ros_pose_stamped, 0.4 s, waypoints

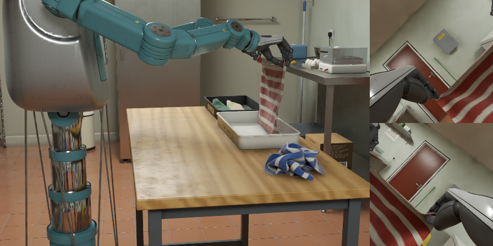R 709 -135 265, 55 14 -82, 80 19 57, 0, tips 13 45 122, 17 54 125, 4 54 124. L 693 142 266, 57 -2 -82, -82 2 -57, 0, tips 9 -51 121, 20 -39 121, 4 -56 128. Base. Camera 177 -1777 437, 12 97 -21, 99 -13 -1
right_pose: {position: {x: 0.7093, y: -0.1353, z: 0.2653}, orientation: {x: 0.592, y: 0.749, z: 0.237, w: 0.179}}
right_gripper: {position: 0.0000}
right_thumb: {thumb_x: 0.0133, thumb_y: 0.0448, thumb_z: 0.1217}
right_index: {index_x: 0.0170, index_y: 0.0540, index_z: 0.1248}
right_middle: {middle_x: 0.0042, middle_y: 0.0543, middle_z: 0.1239}
left_pose: {position: {x: 0.6933, y: 0.1424, z: 0.2659}, orientation: {x: -0.666, y: 0.684, z: -0.216, w: 0.205}}
left_gripper: {position: 0.0000}
left_thumb: {thumb_x: 0.0092, thumb_y: -0.0513, thumb_z: 0.1209}
left_index: {index_x: 0.0202, index_y: -0.0393, index_z: 0.1214}
left_middle: {middle_x: 0.0039, middle_y: -0.0557, middle_z: 0.1279}
base: {forward: 0.0000, left: 0.0000, turn_left: 0.000}

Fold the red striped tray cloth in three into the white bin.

right_pose: {position: {x: 0.6888, y: -0.1377, z: 0.2503}, orientation: {x: 0.597, y: 0.743, z: 0.238, w: 0.184}}
right_gripper: {position: 0.0005}
right_thumb: {thumb_x: 0.0181, thumb_y: 0.0633, thumb_z: 0.1126}
right_index: {index_x: 0.0198, index_y: 0.0366, index_z: 0.1170}
right_middle: {middle_x: 0.0046, middle_y: 0.0492, middle_z: 0.1214}
left_pose: {position: {x: 0.6778, y: 0.1394, z: 0.2509}, orientation: {x: -0.661, y: 0.687, z: -0.219, w: 0.208}}
left_thumb: {thumb_x: 0.0176, thumb_y: -0.0700, thumb_z: 0.1116}
left_index: {index_x: 0.0189, index_y: -0.0301, index_z: 0.1163}
left_middle: {middle_x: 0.0048, middle_y: -0.0416, middle_z: 0.1203}
base: {forward: -0.0007, left: 0.0000, turn_left: 0.000}
